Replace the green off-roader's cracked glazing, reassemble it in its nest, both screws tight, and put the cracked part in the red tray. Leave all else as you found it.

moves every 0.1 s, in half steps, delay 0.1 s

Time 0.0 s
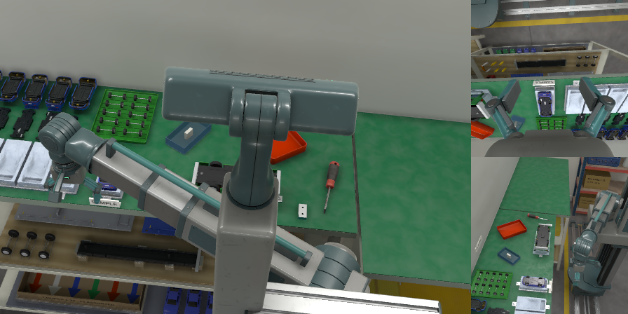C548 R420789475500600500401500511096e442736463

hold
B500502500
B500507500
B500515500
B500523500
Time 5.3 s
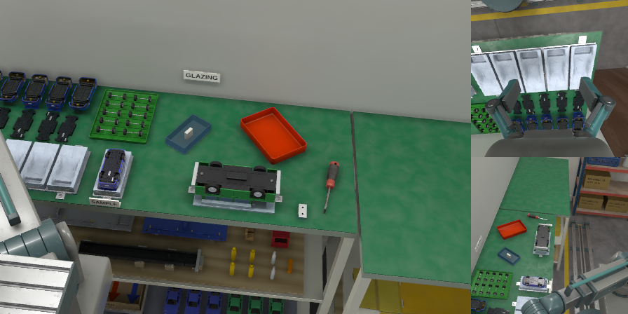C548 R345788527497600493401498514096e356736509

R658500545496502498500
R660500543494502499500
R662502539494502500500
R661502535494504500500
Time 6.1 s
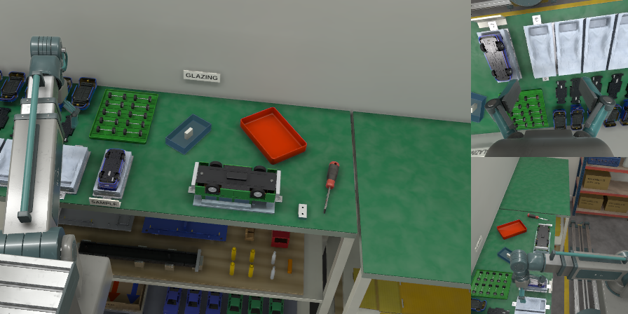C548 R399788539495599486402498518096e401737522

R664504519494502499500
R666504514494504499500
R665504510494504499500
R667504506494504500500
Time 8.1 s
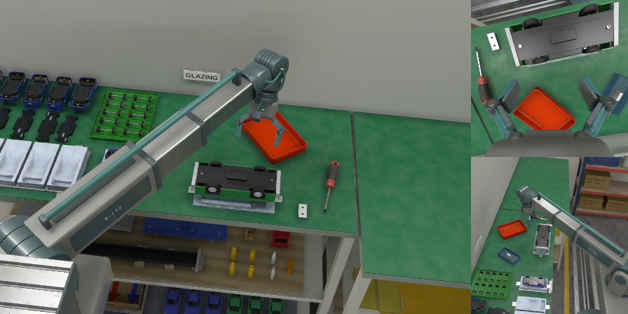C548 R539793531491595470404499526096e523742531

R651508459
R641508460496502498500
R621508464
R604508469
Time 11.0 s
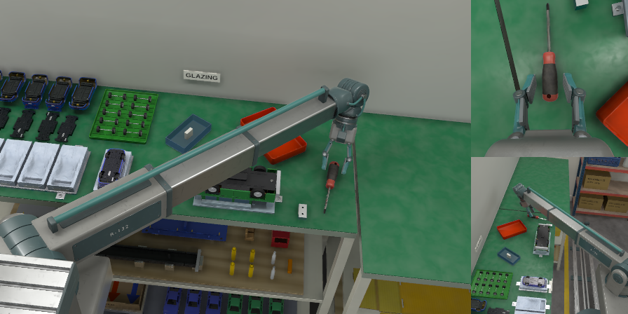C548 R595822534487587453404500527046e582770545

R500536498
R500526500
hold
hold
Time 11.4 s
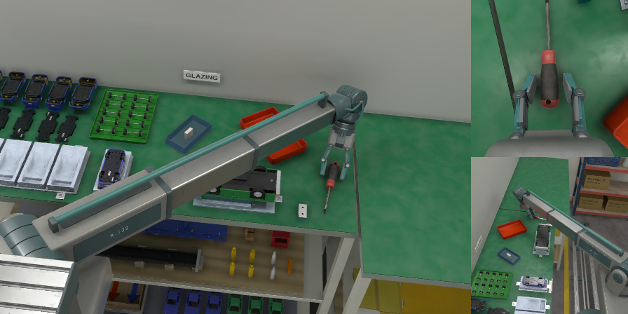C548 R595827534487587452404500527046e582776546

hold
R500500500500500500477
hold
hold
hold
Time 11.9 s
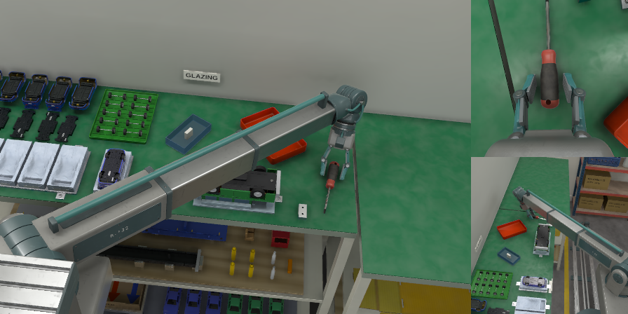C548 R595827534487587452404500527044e582776546

hold
hold
R500498498502500500500
R500476498518500495493
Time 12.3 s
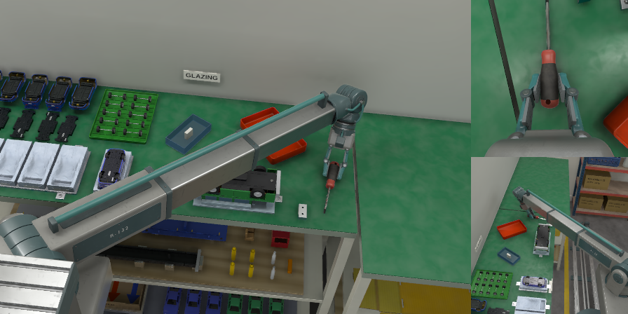C548 R595827534487587452404500527030e582776546

R500446496535500489504
R497418488555500485500
R492404479569500482500
R489398465578500477500
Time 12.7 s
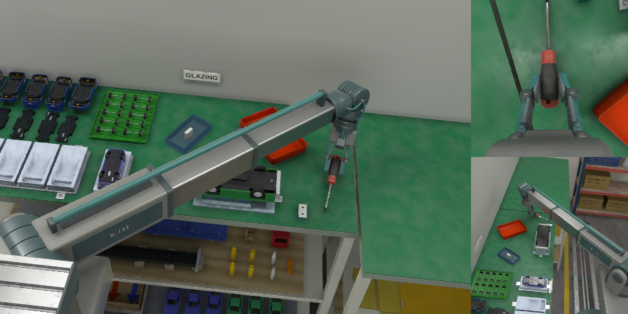C548 R594818533492596472404500527030e580766537

R486396453586500475500
R483402437592500474500
R478412424594500474500
R477428412596500474500
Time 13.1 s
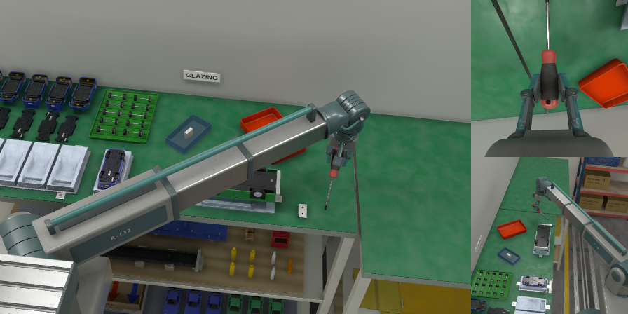C548 R592801525506598521404500526030e569749506

R474446404594500474500
R474466404588502475500
R474482406582502477500
R477496416573502480500
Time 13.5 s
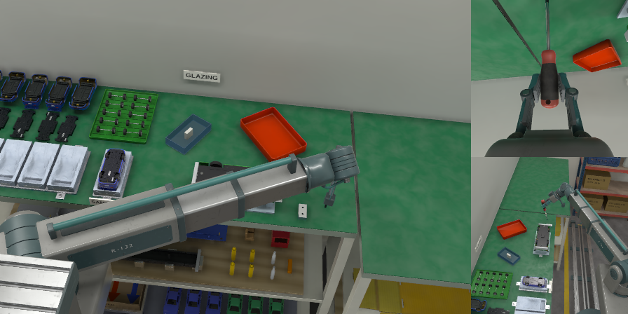C548 R588793509518571568403500526030e555752466

R482506429561500483500
R488514453539500489500
R494518476
hold
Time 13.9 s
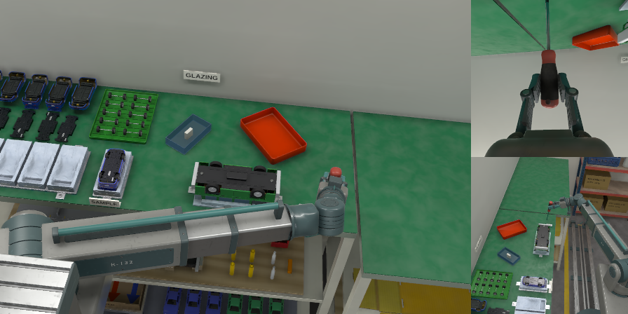C548 R585794498524544587404500526030e547767444

R500508500
hold
hold
R500506504484500505500
R500506506469500509500
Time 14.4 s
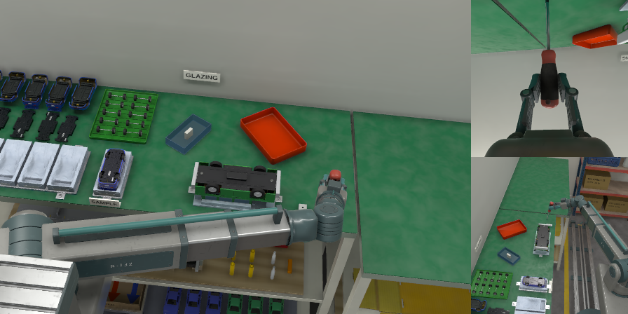C548 R585795497524542588404500526030e546769442

R501506508453500512500
R502506506443500515500
R504506506435502517500
R505506508429502520500
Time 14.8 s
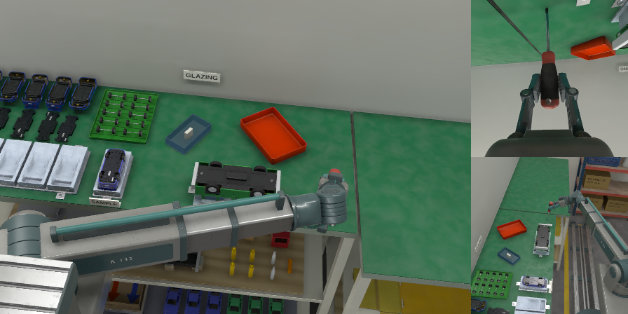C548 R584794498521560577403500526030e548760448

R505506508425502520500
R505506508425500520500
R505508508427500518500
R506508505431502516500
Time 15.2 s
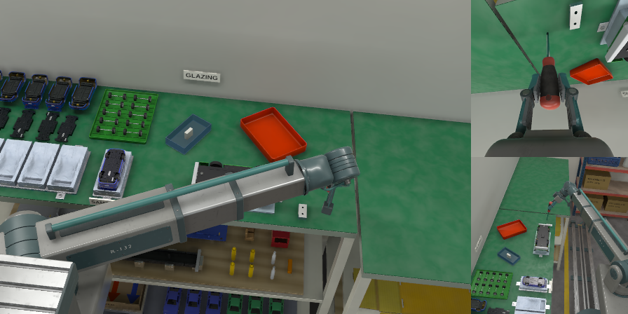C548 R585794499512587547403499526030e554747464

R504508506439502515500
R504506504449502512500
R502506504465502509500
hold
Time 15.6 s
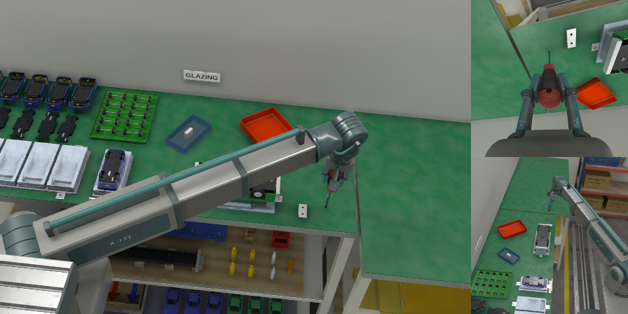C548 R585794500504599515403500526029e561741482

R502506500492502501504
hold
hold
hold
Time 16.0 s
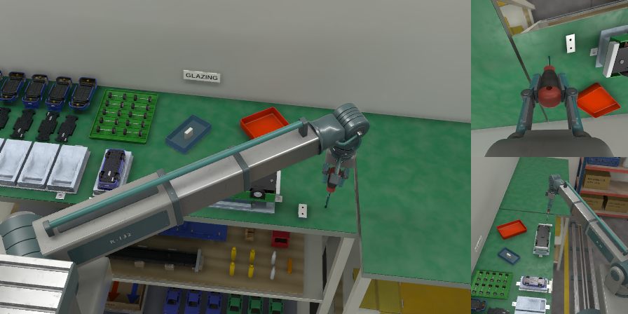C548 R585794500502600507404500527028e562741486

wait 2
R502486502498506500500
R502468502498516500500
R500450502496544502500
R496444502496574504500
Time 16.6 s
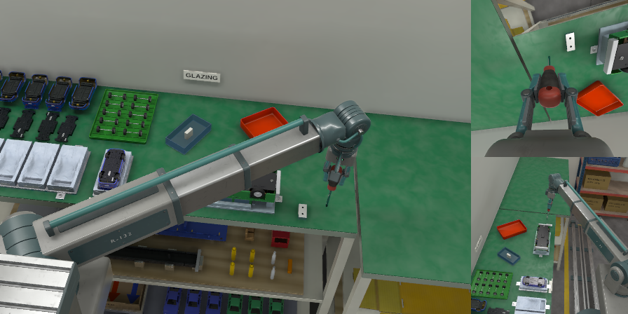C548 R586792501502600507405500532028e562739486

R496446504497598506500
R497450506499610506500
R495454508499614506500
R495456508499616506500
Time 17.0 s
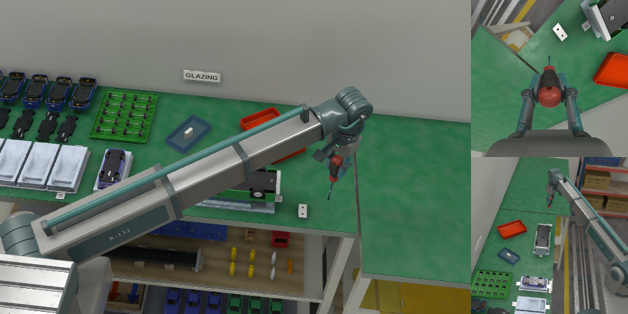C548 R585783501502600504436498577028e562731488

R493458511497616506500
R493458511496616504500
R493456511496612502500
R493454511496606502500
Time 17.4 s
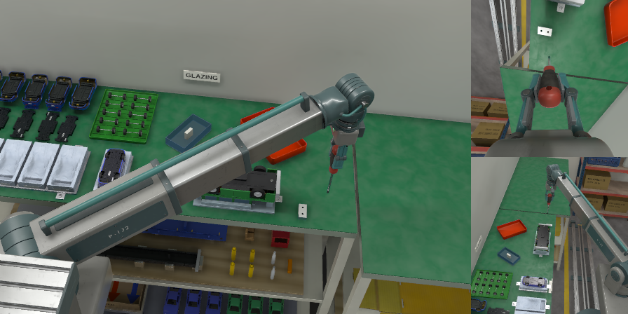C548 R584775503500600502499498600028e562725491

R493458511498586502500
R495468508498564502500
R497480506498538500500
hold
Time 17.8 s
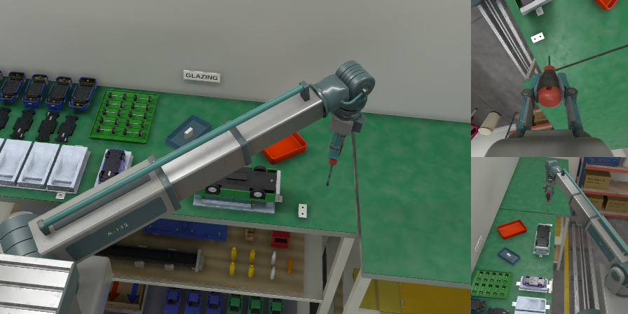C548 R583769505500600500545500589028e561718493

R498496502
hold
hold
hold
R492484503502510500500
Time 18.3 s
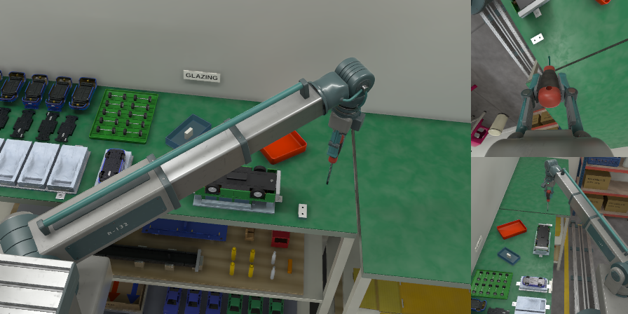C548 R582768505500600499549501587028e561717494

R482470505502526500500
R467464511500548500500
R453470514500568500500
R443480519500586500500
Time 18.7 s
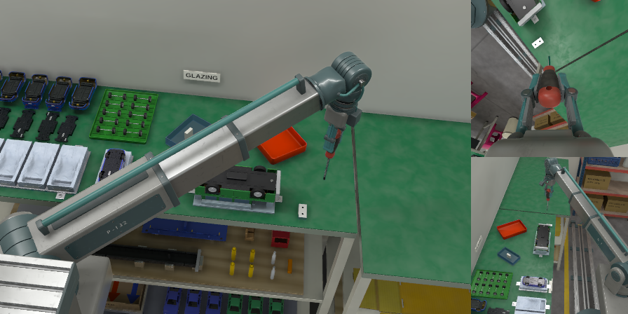C548 R579764506500600500564500577028e559714494

R437488519500598500500
R435496519500606500500
R435500519500612500500
R435502519500612500500
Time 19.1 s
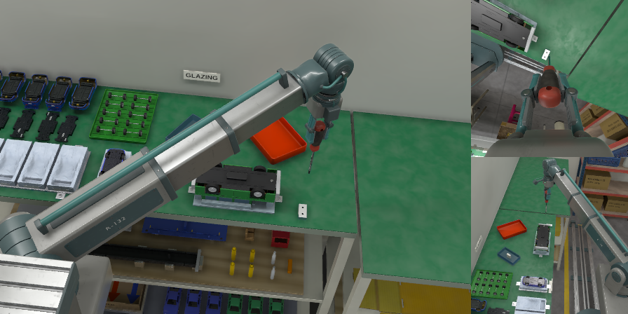C548 R568762509500600500595500530028e549712497

R436502521500610500500
R436506521500602500500
R437512519500594500500
R447522516502572500500
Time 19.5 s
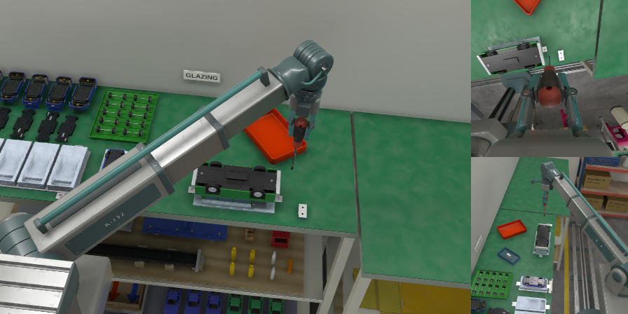C548 R558762513500600500595500469028e539713499

R461530511502552500500
R479524508
R490514505500512502500
hold
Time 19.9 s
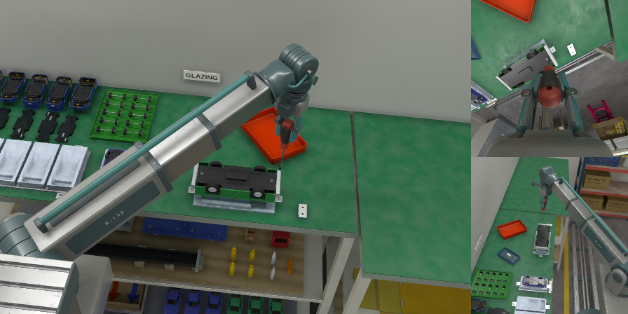C548 R551767515500600500582500443028e532717501

hold
hold
R489508491500508500500
R481518484500514500500
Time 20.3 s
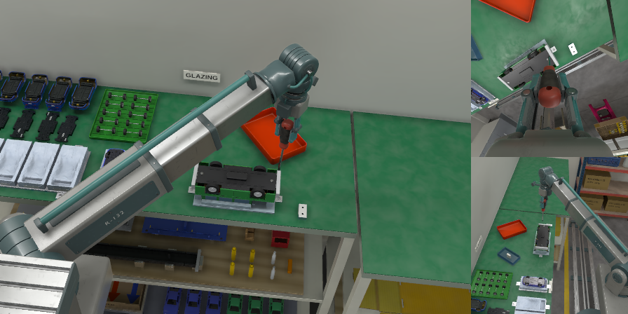C548 R551767515500600500582500442028e532717501

R474530480500520498500
R476536482500522498500
R485534487500516500500
R494528495500502500500
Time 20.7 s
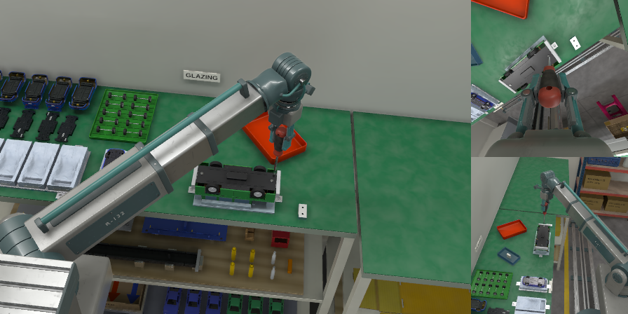C548 R547772512500600500575500433028e528721498

R498518498500454500500
R498510502500404500500
R498504502498368500500
R498504502498354500500
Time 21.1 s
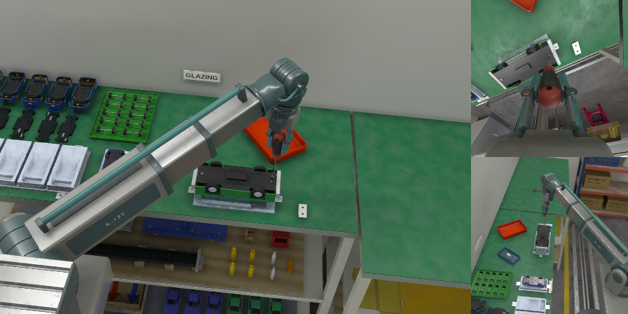C548 R547774512500600501591500459028e527724497

R498504502498350500500
R496502500500348500500
R498502500500348500500
R498504498500348500500
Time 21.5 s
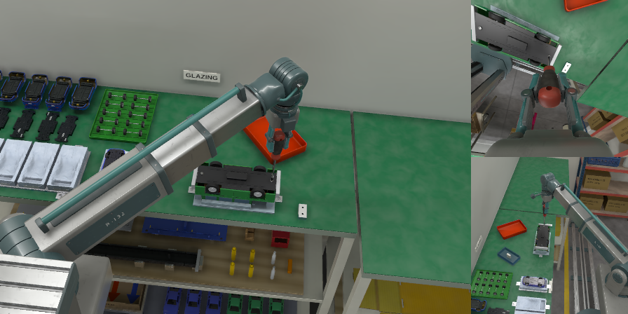C548 R546774512500600500590500543028e527724498

R498504498500348500500
R498504498500348500500
R498502498500348500500
R498502498500348500500
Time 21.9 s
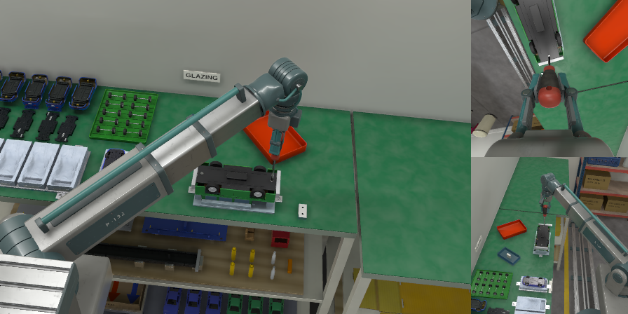C548 R546774512500600500524500597028e526724497

R498504498500348500500
R500504498500356500500
R500504498500396500500
hold
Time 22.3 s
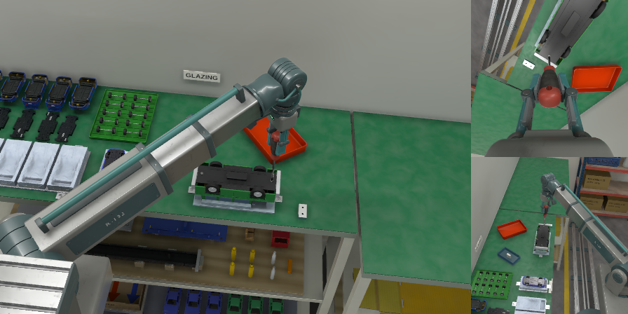C548 R545774511500600500443500582028e526724497

hold
R500504500500494500500
hold
hold
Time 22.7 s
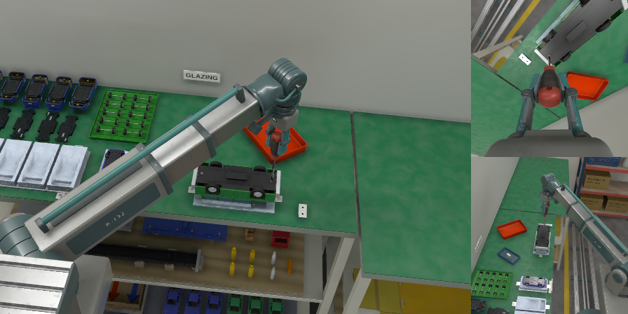C548 R545774511500600500431500572028e526724497

hold
R500504500500452500500
R502504498500402500500
R502504498500366500500
R502504498500352500500
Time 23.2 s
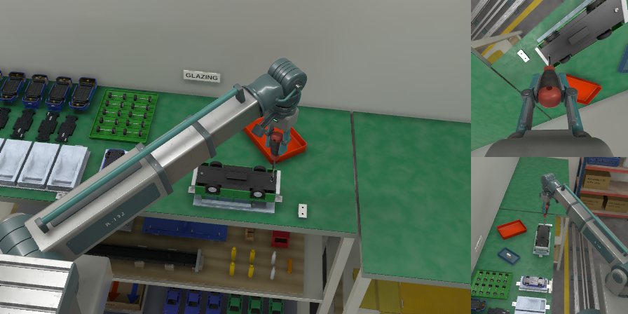C548 R545774511500600500416500555028e526724497

R502504498500350500500
R502504498500348500500
R504504500500348500500
R504504500500348500500
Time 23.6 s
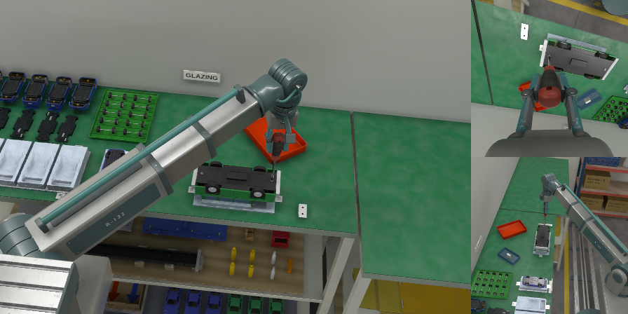C548 R546774511500600500404500472028e526724497

R504504502500348500500
R502504502500348500500
R502504502498346500500
R502502502498356500500
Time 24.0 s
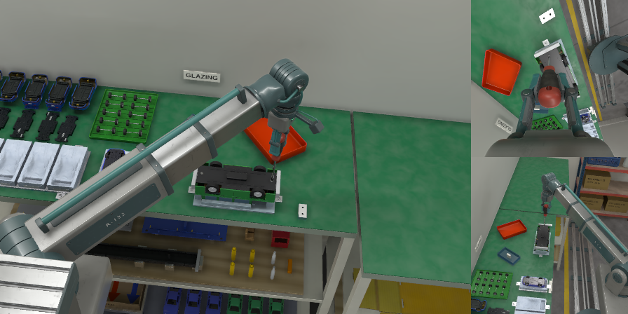C548 R546774511500600500460500408028e527724496

R500494502498404500500
R500486500500466500500
R500484498500540500500
R498490498500596500500
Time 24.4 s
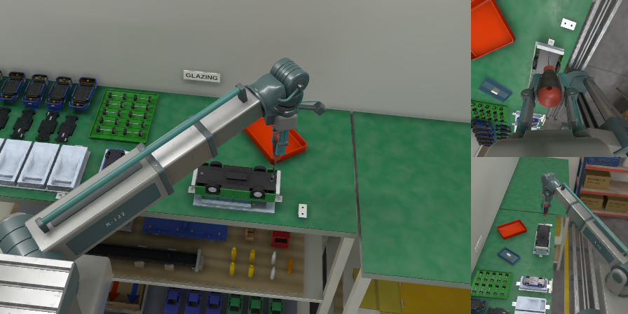C548 R547774511500600500520500402028e527723497

R498496498500630500500
R498500498500644500500
R498500498500646500500
R498500500500648500500
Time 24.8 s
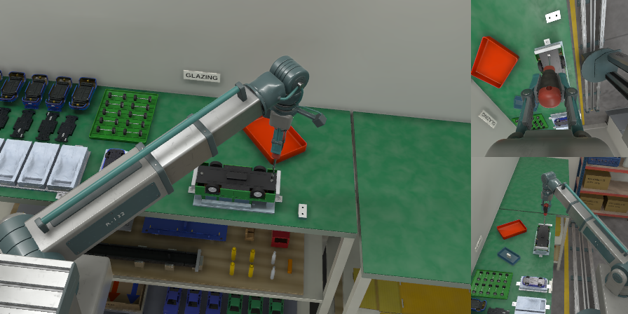C548 R546772511500600500458500409028e527722497

R496500500500648500500
R496498500500648500500
R496498500500648500500
R498500502500648500500
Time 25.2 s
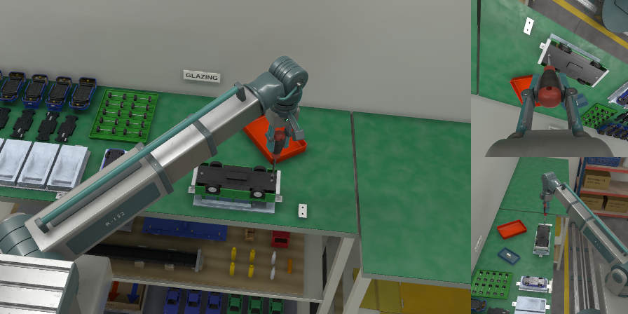C548 R546772511500600500404500473028e526722497

R498500502500648500500
R498500504500648500500
R498500504500648500500
R500500504500650500500
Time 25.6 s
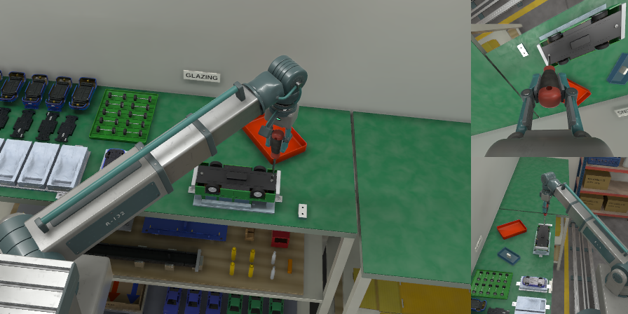C548 R545772511500600500417500555028e526722497

R500500502500650500500
R500500502500650500500
R502500502502648500500
R502500504502648500500
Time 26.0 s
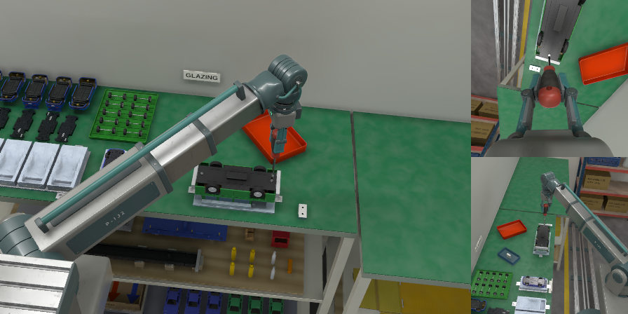C548 R545772512500600500489500599028e526722498

R504500502500648500500
R504500502500648500500
R504500500500648500500
R502500500500640500500
